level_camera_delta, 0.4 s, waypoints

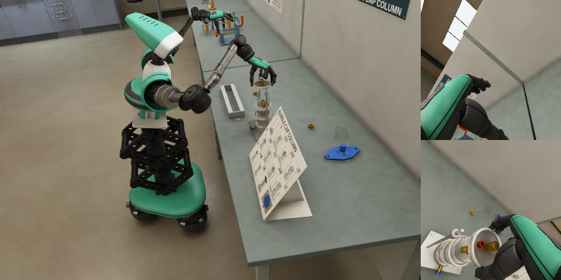R 174 669 1355, -2 98 -18, 100 1 -8, 76, tips 16 2 124, 24 92 125, 6 93 125, -10 43 56, -22 42 51. L 34 594 2072, 43 84 33, -83 51 -22, 96, tips 15 12 123, 21 -106 124, 4 -106 125, -13 -107 122, -28 -104 102. Base. Camera 1740, -6 58 81, 99 11 0

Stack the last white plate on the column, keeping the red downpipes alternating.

R504510502500509499485t501524499i499486500m500490499r500499500l501500500 L500500500 B500500500
